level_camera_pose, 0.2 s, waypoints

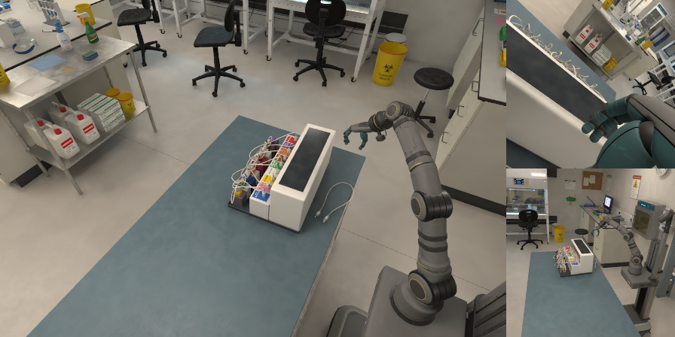R 381 786 876, 0 100 0, -78 1 63, 41, tips 12 13 104, 20 66 105, 5 66 105. Base. Camera 1977, -1 72 69, 100 1 0
R595696469500600500422501563041t500500500i500500500m500500500 B500500500

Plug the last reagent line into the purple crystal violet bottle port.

R595697469500600500422501563041m500499500 B504550500
